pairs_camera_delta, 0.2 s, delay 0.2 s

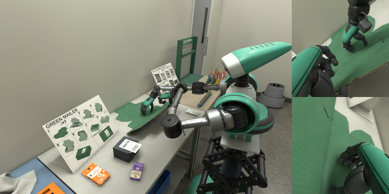R 19 135 1430, -2 89 45, -80 26 -54, 54, tips 14 13 124, 20 82 126, 4 82 125, -12 82 122, -27 84 109. L 139 64 1230, -9 86 50, 81 35 -47, 29, tips 15 -16 107, 16 -78 108, 6 -44 74, -10 -40 66, -22 -39 59. Base. Camera 758, -1 -90 -43

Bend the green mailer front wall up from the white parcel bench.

R: position x=+1 y=+18 z=+9 rotation rx=-0.2 ry=+0.3 rz=-0.8 grip=+4 thumb thumb_x=+4 thumb_y=+1 thumb_z=+0 index index_x=+1 index_y=+8 index_z=+0 middle middle_x=+0 middle_y=+0 middle_z=+0 ring ring_x=+0 ring_y=+0 ring_z=+0 little little_x=-1 little_y=+1 little_z=+0 | L: position x=-10 y=-2 z=+6 rotation rx=+0.1 ry=-0.1 rz=-0.1 grip=-3 thumb thumb_x=+0 thumb_y=-2 thumb_z=-1 index index_x=+0 index_y=+0 index_z=+0 middle middle_x=+0 middle_y=+0 middle_z=+0 ring ring_x=+0 ring_y=+0 ring_z=+0 little little_x=+0 little_y=+0 little_z=+0 | base forward=+0 left=+0 turn_left=+0.0
